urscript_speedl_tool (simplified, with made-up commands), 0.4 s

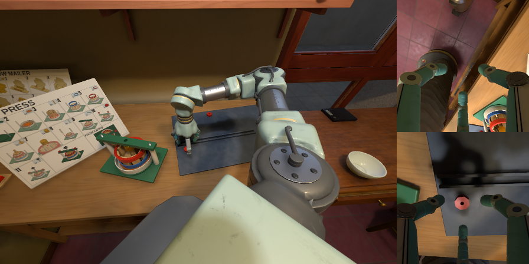R -49 524 427, 0 100 -1, 94 0 -33, 69, tips 0 -43 146, 36 21 146, -36 21 147. L -531 364 -11, 0 100 0, -86 0 51, 60, tips 0 38 147, 33 -19 147, -33 -19 146. Base. Head -49 46. Camera 582, 0 72 69, 100 0 0

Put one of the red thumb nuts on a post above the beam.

right: speedl(in_tool([-0.002, -0.007, 0.053, 0.01, 0.02, -0.02]), a=5)
right: rq_move(150)
right: set_thumb([0.000, 0.013, 0.000])
right: set_index([-0.011, -0.007, 0.000])
right: set_middle([0.009, -0.007, 0.002])
left: speedl(in_tool([0.000, 0.000, 0.000, 0.00, 0.00, 0.00]), a=5)
left: rq_move(147)
left: set_thumb([0.000, 0.000, 0.000])
left: set_index([0.000, 0.000, 0.000])
left: set_middle([0.000, 0.000, 0.000])
set_base([0.000, 0.000, 0.000])
set_head([0.00, 0.00])
